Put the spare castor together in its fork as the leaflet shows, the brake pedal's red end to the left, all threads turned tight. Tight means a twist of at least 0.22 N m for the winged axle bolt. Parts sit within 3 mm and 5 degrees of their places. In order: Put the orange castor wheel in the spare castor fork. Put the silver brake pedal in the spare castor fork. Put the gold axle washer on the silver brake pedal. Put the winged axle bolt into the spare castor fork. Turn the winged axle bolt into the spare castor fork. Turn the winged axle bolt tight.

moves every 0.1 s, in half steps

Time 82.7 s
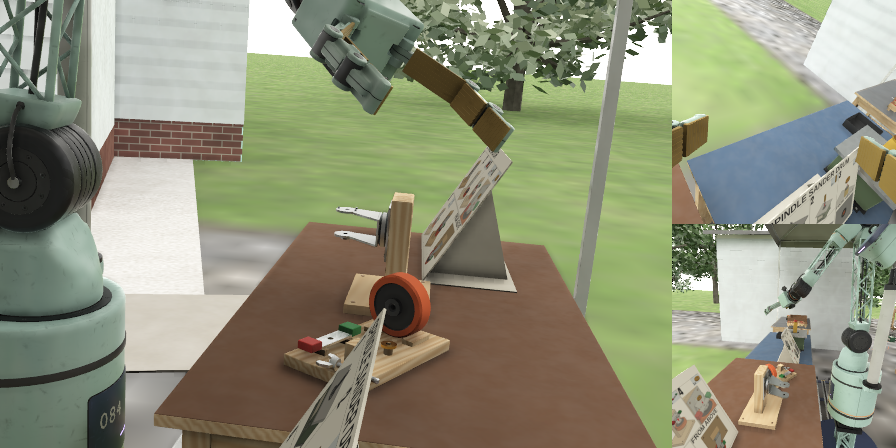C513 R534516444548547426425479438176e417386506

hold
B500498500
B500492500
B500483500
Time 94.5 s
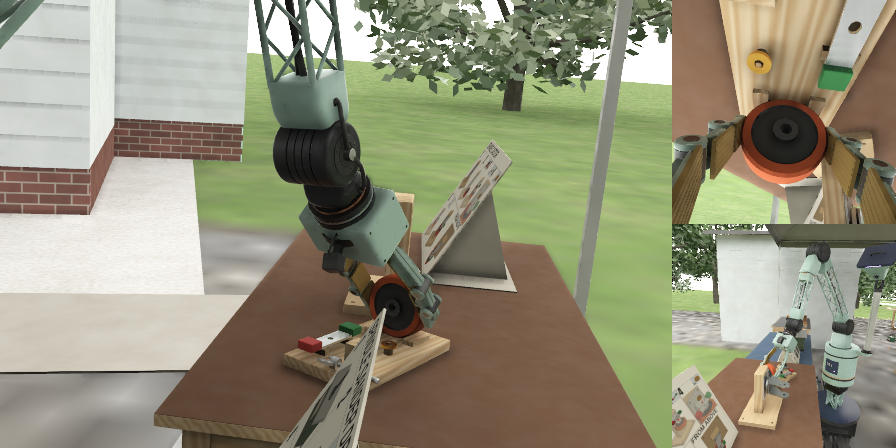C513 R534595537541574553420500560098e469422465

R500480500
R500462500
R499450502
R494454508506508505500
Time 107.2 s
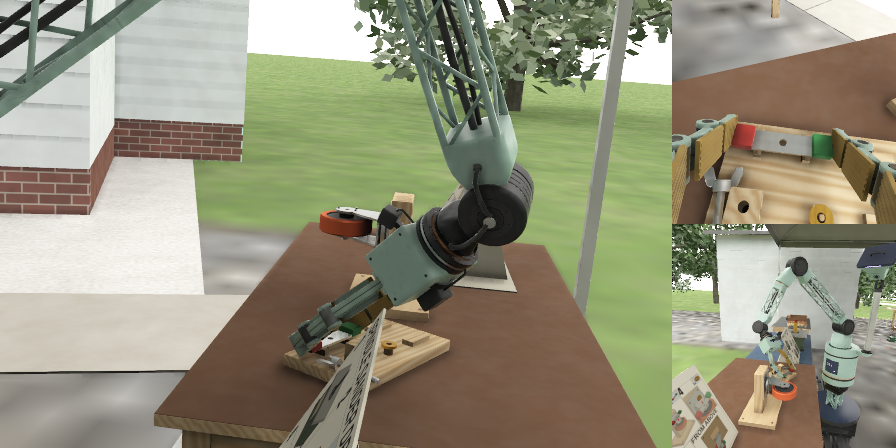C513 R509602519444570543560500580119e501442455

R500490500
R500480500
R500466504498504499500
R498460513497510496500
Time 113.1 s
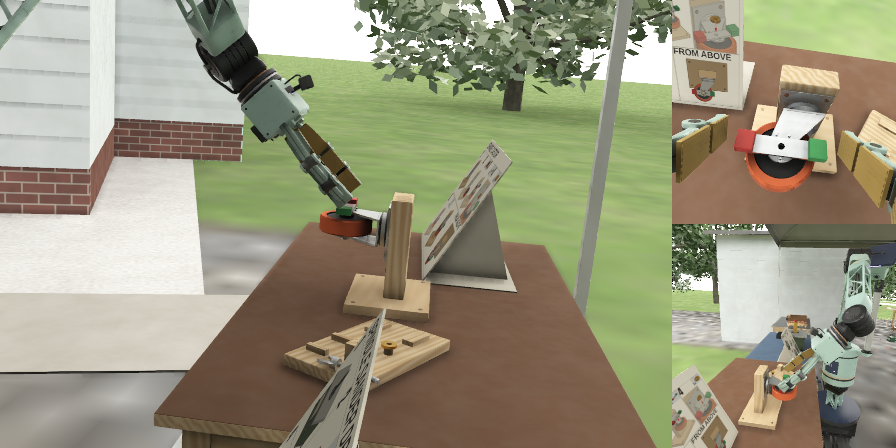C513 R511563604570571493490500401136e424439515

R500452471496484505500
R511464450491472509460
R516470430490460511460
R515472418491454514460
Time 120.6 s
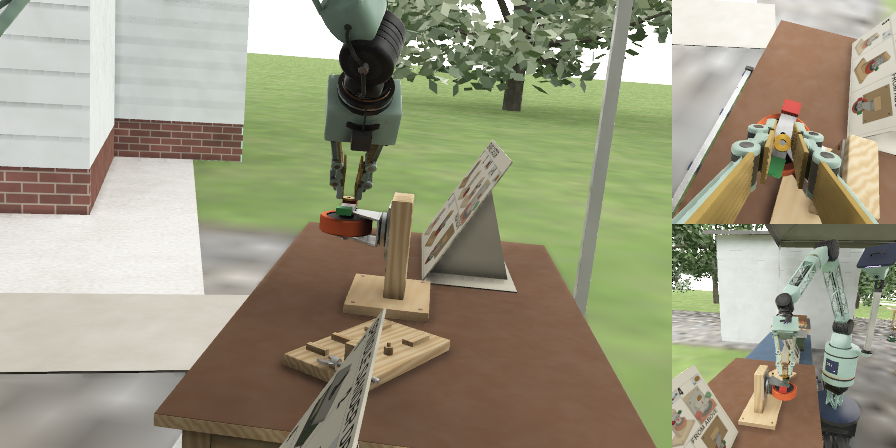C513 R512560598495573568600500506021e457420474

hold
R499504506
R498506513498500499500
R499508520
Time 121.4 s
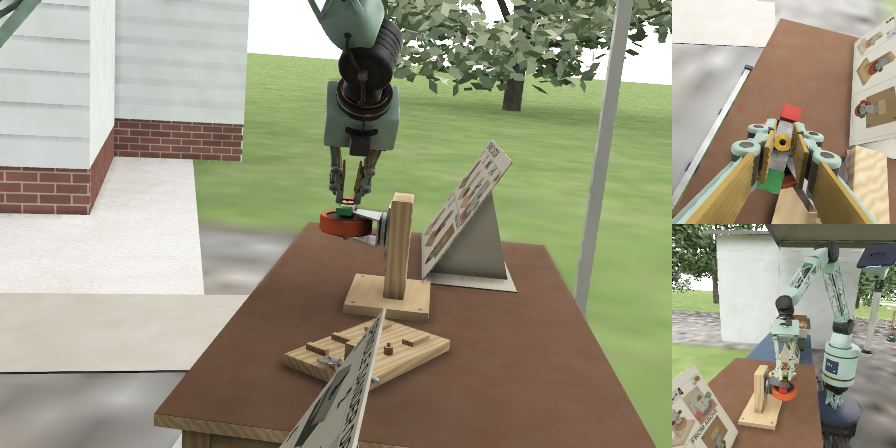C513 R512564603496574567600500507021e458423479

R500508500
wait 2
R500500500
hold
R500500500500500500510
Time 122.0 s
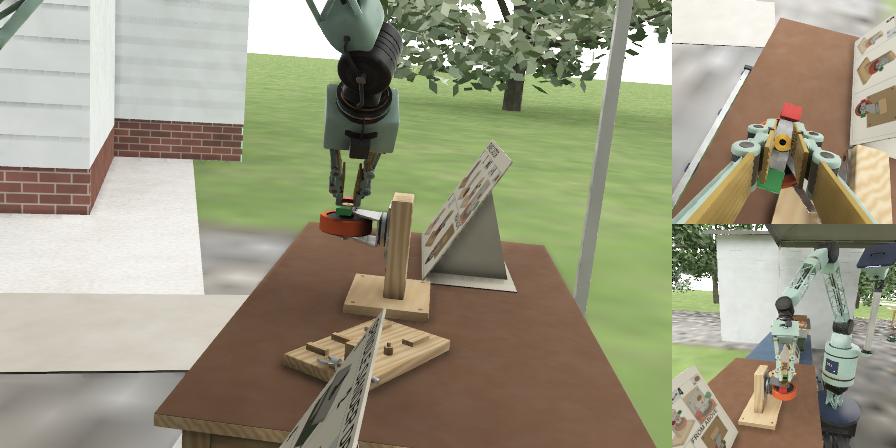C513 R512565603496574567600500506021e458424479

R500500500500500500509
hold
hold
hold
R498492499
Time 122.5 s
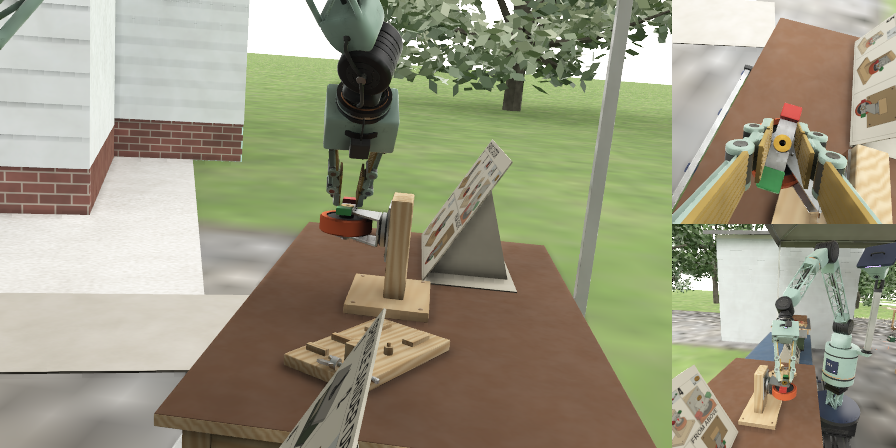C513 R512565603496574567600500506030e458424479

R500482496500500500526
R499466488499498497500
R499458479495494493500
R495462464489486486500
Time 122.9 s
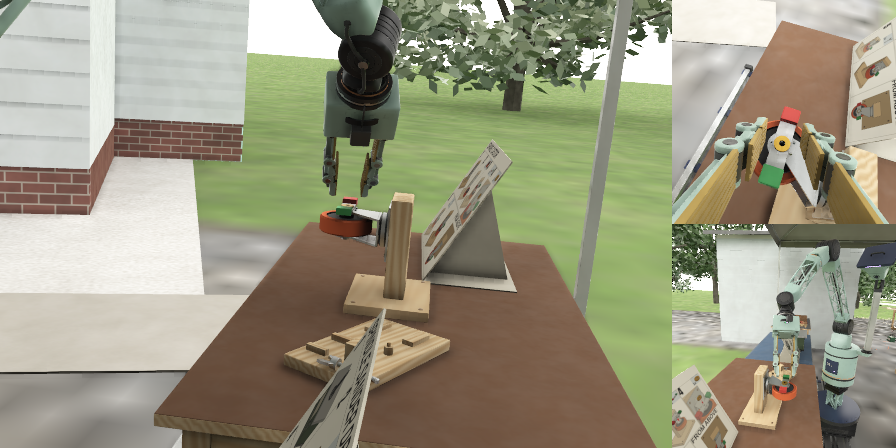C513 R512558600496575566600497509053e455420475

R495472446484480481500
R492482425478476476500
R491488407473474474500
R493498399470474475500
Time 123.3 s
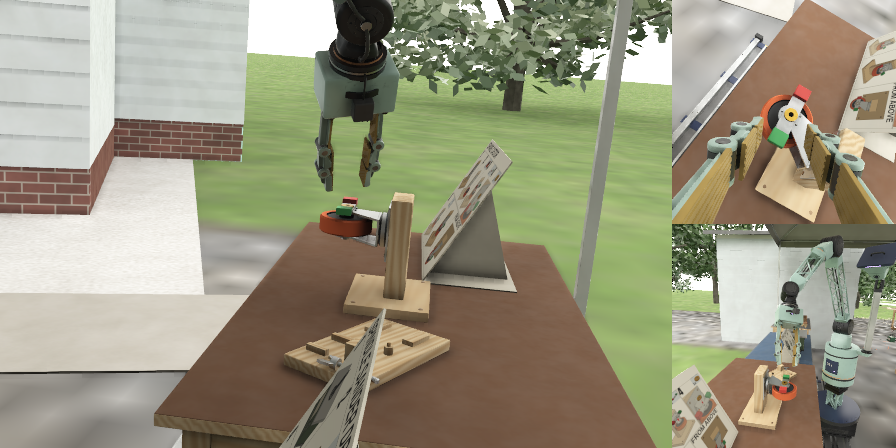C513 R510553585500583555595482527056e448412467

R497508396469476476500
R497516396468478478500
R497522396467480480500
R498528397468482483500
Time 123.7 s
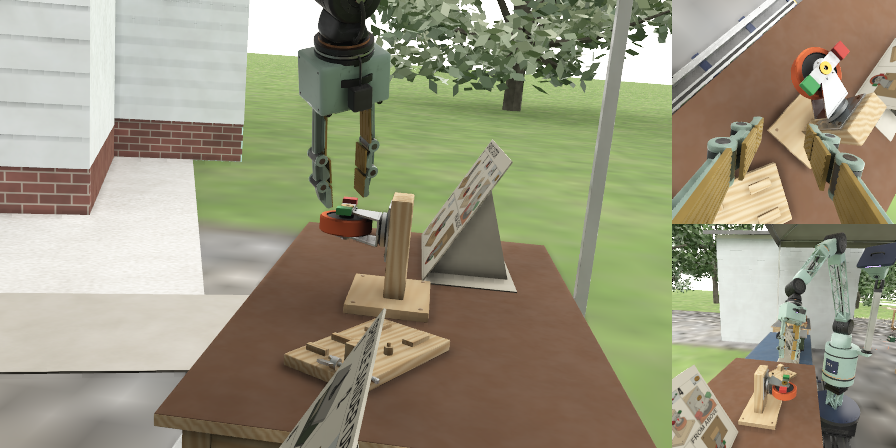C513 R509556562507592539584474547056e442406459

R497532399468482484500
R497536401467482486500
R496542403468482487500
R496546403468482487500
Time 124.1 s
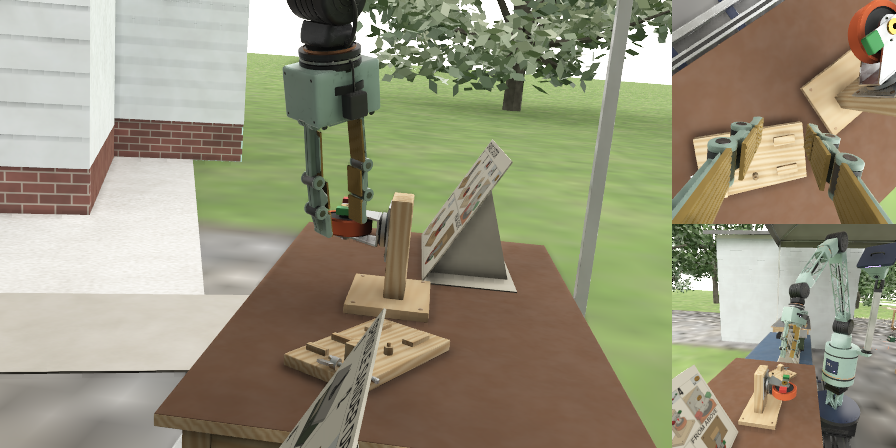C513 R508564541513597522574475563056e439404455

R495548404468482489500
R496552407469482492500
R495554409469484494500
R493556412469484494500
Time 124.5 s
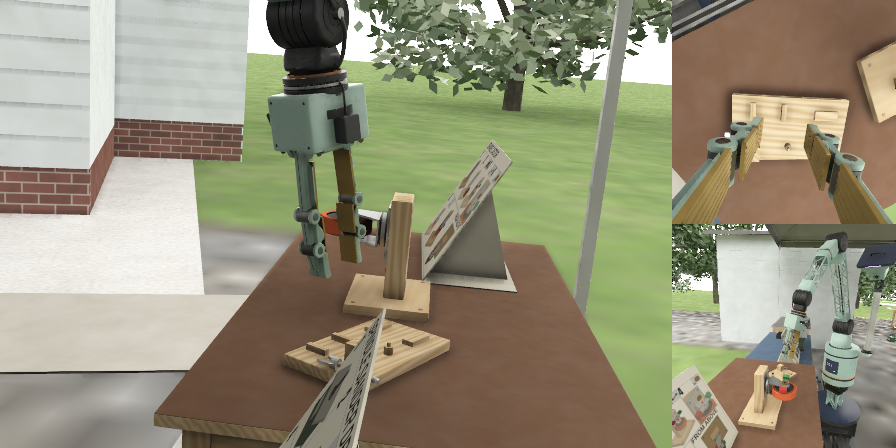C513 R508575520518598505562484577056e440404456

R492556419471484495500
R493550432475486497500
R495542446479488499500
R495530464483492498500
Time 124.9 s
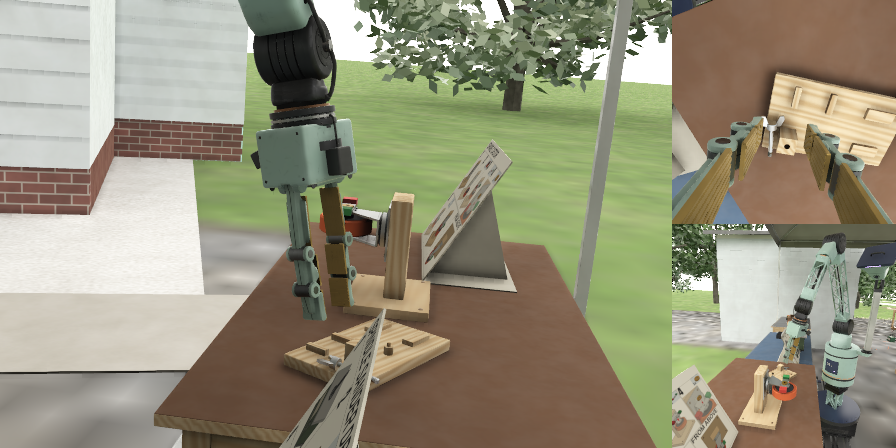C513 R506585505521598492552496585056e443407460

R497518479489496499500
R498508490
hold
hold
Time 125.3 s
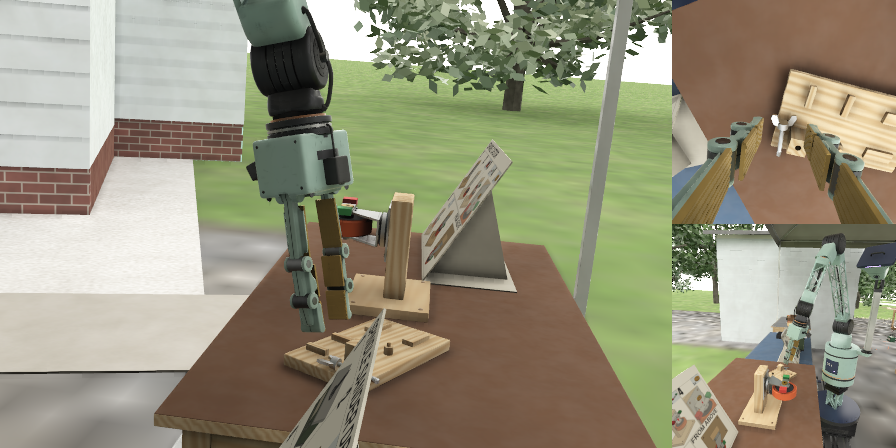C513 R506588502521597488551499586056e444408462

R500508500
R501516498
R502528496498498499500
R502536496
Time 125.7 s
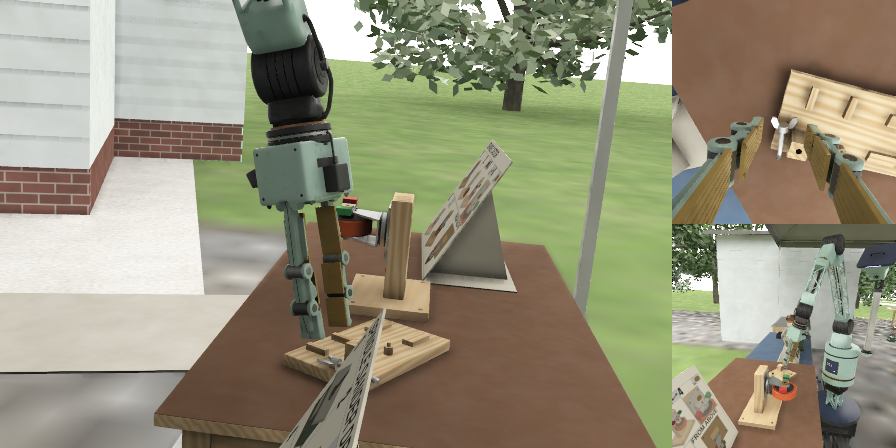C513 R506591502521597487550500586056e446410464

R503540499
R504536497
R502526496
R501520498502498501500
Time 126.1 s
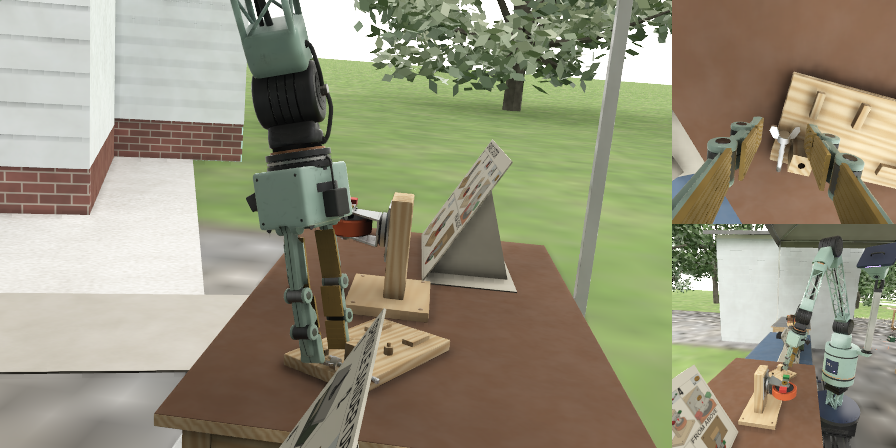C513 R507599501521597487550501586056e451414469

R502516501
R503514499500500500500
hold
hold
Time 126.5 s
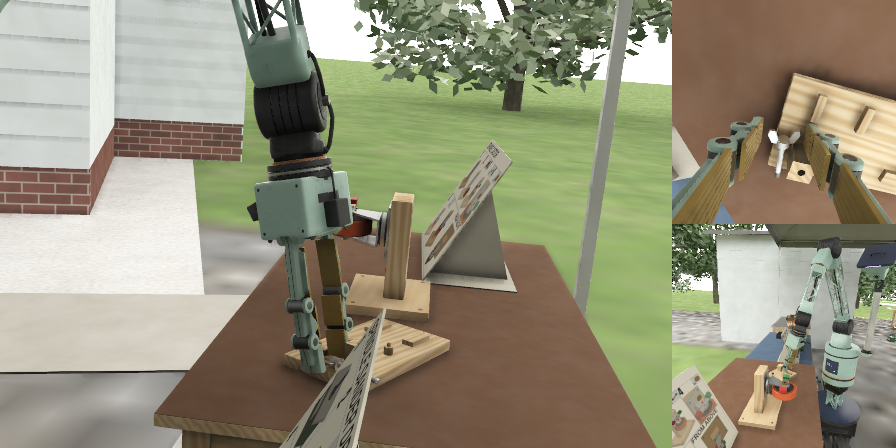C513 R507602501521597487550501587056e452416470

R498500499500500500460
R500500500500500500460
R500500500500500500460
R500500500500500500460
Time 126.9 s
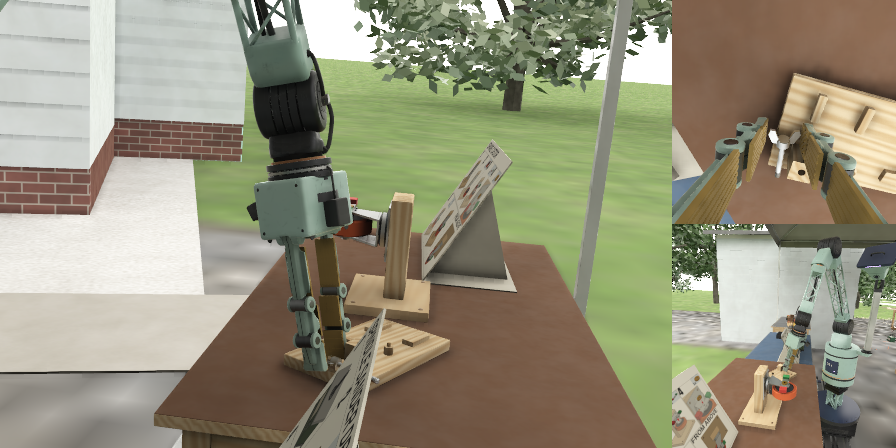C513 R507602501521597487550500587041e452416470

R500500500500500500490
R500500500500500500490
R500500500500500500490
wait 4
R500492500
R500482500
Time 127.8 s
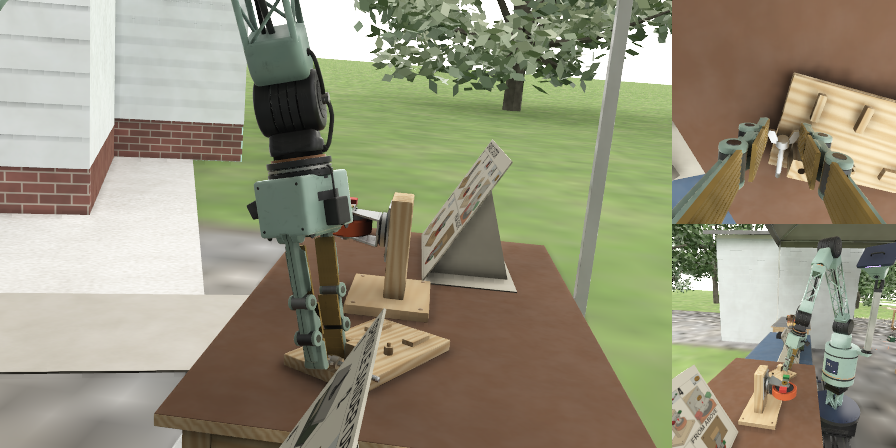C513 R507601501521597487550500587040e452415470

R499462502
R497446505502502501500
R493428514508510502500
R490418526515516505500
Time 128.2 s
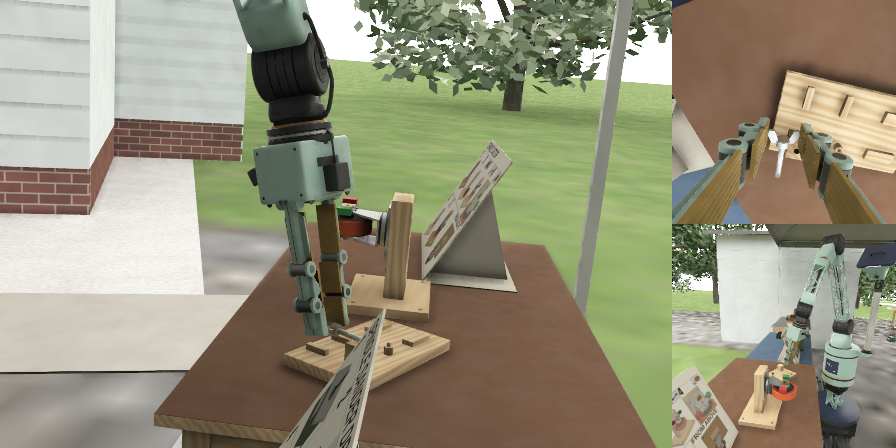C513 R506587504520597491554497584040e446409462

R485410535519516507500
R483410541522518510500
R481414549523518513500
R481416553526516515500
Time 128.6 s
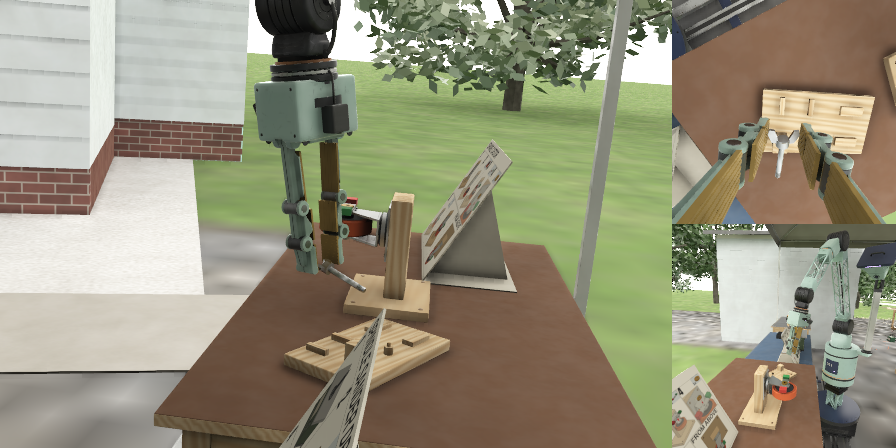C513 R502568513514599504565488575040e436400450

R480420561527516517500
R480422566531516519500
R482430574532514522500
R483434576533512523500
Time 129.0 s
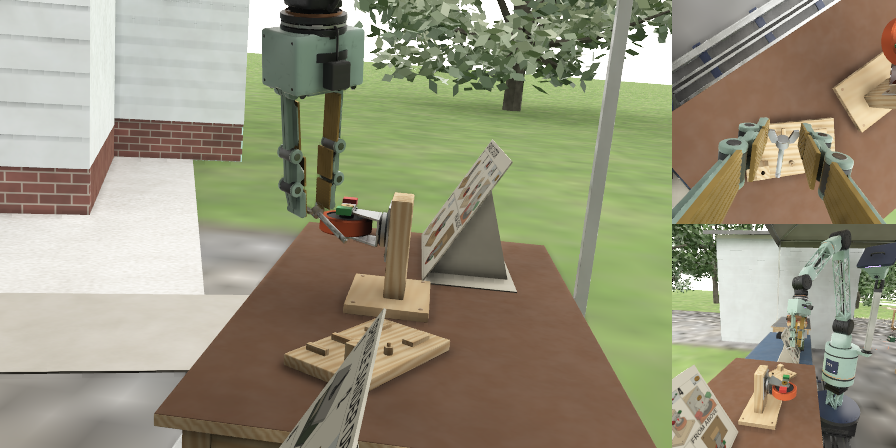C513 R497551528503597523576483563040e430396441

R486442584534512525500
R488448590538512527500
R493456594540510528500
R498462597540510528500
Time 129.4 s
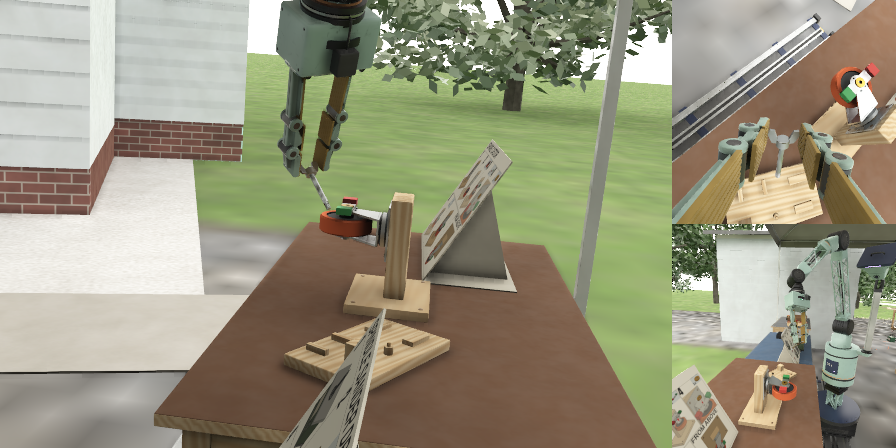C513 R495541545490590543583484553040e434397441

R504472602540512528500
R511480603540512528500
R520490603542514529500
R526498599541516526500
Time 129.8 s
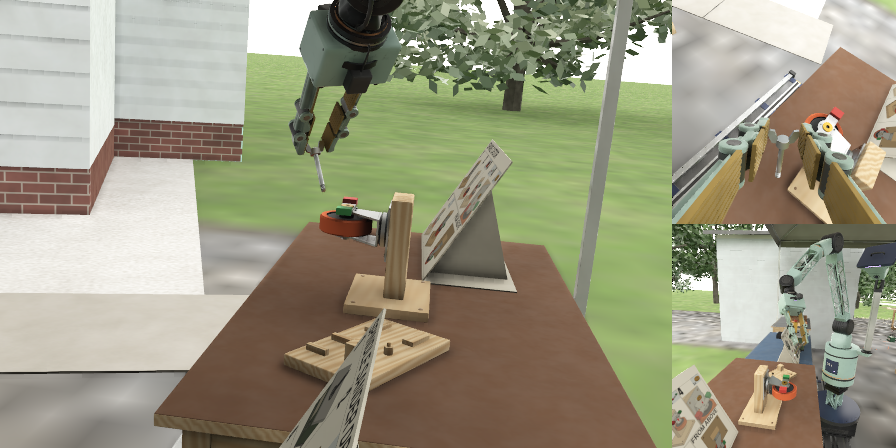C513 R496536567478573565590490542040e445403449

R533508598540518524500
R540516592539520521500
R546524584535522519500
R547530573532522516500
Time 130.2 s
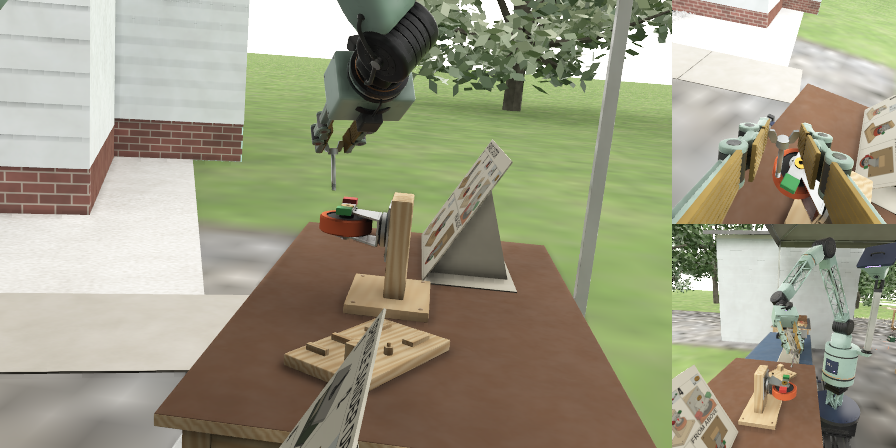C513 R505540589478548585596498527040e459414461

R543532558525520512500
R536530544520518510500
R525522527513514506500
R515516516508510502500
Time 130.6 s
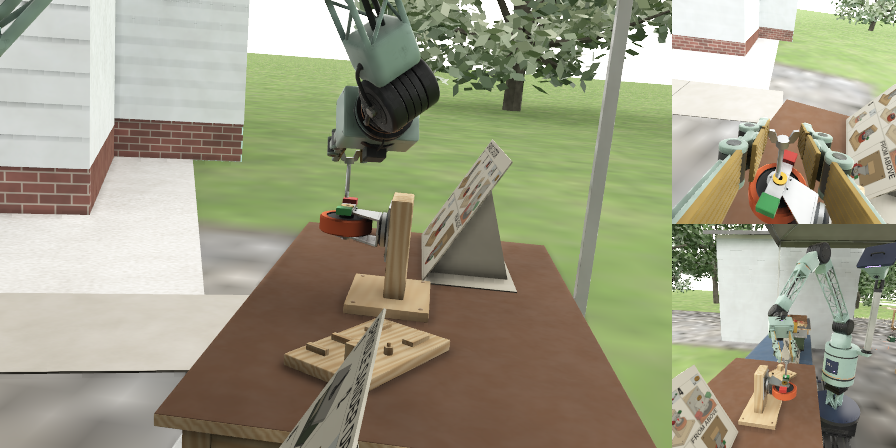C513 R512545598484536592599501517040e468424469

R506508505504506500500
hold
R500502500
hold
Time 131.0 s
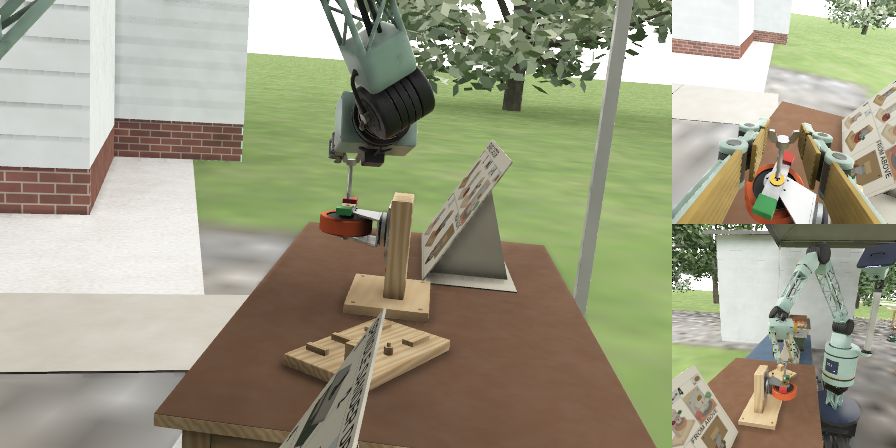C513 R512545598486535593599501515040e469424470

hold
hold
R500506504
R500512509499500502500
R500514509
